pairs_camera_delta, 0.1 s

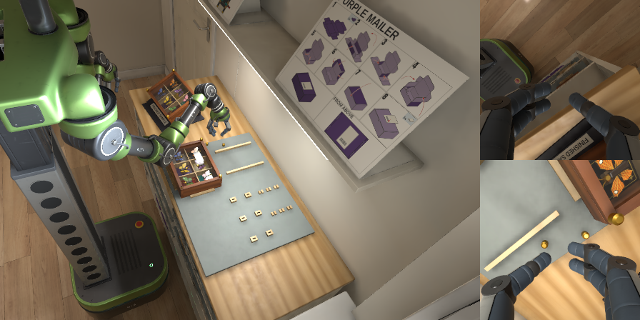R -104 -130 1540, -12 67 74, -99 -17 -1, 21, tips 0 -20 146, 12 18 147, -12 18 147. L -646 -348 1645, -11 66 75, 33 -68 65, 22, tips 0 20 145, 12 -19 146, -12 -19 147. Base. Camera 1982, 11 -65 -75

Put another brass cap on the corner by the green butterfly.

R: position x=+26 y=+19 z=+33 rotation rx=+1.0 ry=-1.4 rz=-1.9 grip=+1 thumb thumb_x=+0 thumb_y=+0 thumb_z=+0 index index_x=+0 index_y=+1 index_z=+1 middle middle_x=+0 middle_y=-1 middle_z=+0 | L: position x=+0 y=+0 z=+0 grip=-1 thumb thumb_x=+0 thumb_y=+0 thumb_z=+0 index index_x=+0 index_y=+0 index_z=+0 middle middle_x=+0 middle_y=+1 middle_z=+0 | base forward=+0 left=+0 turn_left=+0.0
